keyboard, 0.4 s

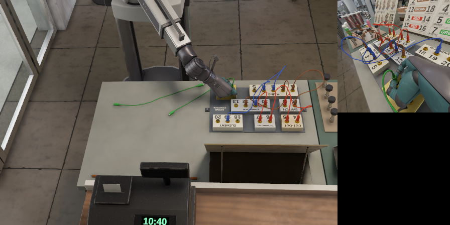R 162 1444 1347, 51 70 50, 50 23 -84, 0, tips 19 38 102, 20 57 103, 7 32 71, -8 28 66, -17 31 57. Base. Camera 1484, -7 76 64, 100 9 0

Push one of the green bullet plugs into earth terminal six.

> a1 f8 middle 0 1 -1 ring 0 1 -1
